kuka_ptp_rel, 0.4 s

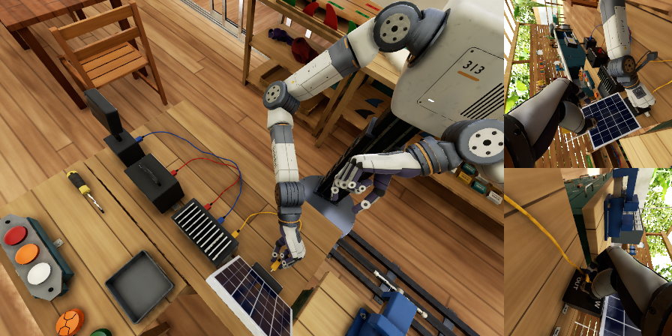R joints 20 36 -43 93 -141 29 122, 594 -169 59, 69 -16 -70, 21 98 -1, 5, tips 15 33 124, 16 60 125, 6 45 63, -10 42 57, -22 41 51. L joints 86 12 -83 115 46 -66 -4, 477 -140 372, 71 -1 -70, 9 99 9, 18, tips 15 -24 124, 15 -70 126, 7 -44 74, -10 -40 66, -21 -39 60. Torso joints 862. Base. Camera 737 -257 791, -45 -18 -87, -51 85 9

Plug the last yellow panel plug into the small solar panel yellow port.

R: PTP_REL {A1 2.00, A2 -0.60, A3 -0.94, A4 -2.90, A5 2.55, A6 -0.86, A7 -2.13}
R: GRIP(0.0)
L: GRIP(18.1)
